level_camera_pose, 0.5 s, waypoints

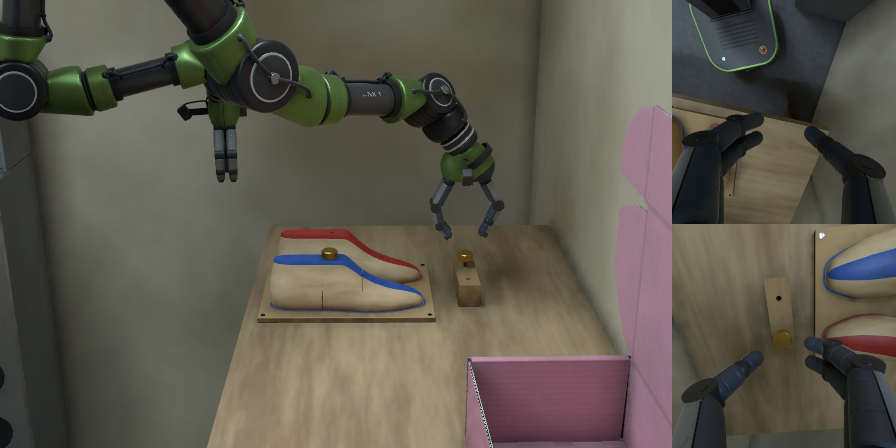R 212 558 1524, 0 100 0, -100 0 3, 45, tips 0 -31 146, 12 30 147, -12 30 147. L -215 502 1717, 0 100 -1, -11 1 99, 44, tips 0 31 146, 12 -30 146, -12 -30 147. Base. Camera 669, -1 34 94, 100 2 0
R553640631500600500400500503045t500500500i500500500m500500500 L446626679500600499489501599044t500500500i500500500m500500500 B500500500

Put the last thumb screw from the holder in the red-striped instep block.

R554650630 L446626679500600499489501599045t500501500
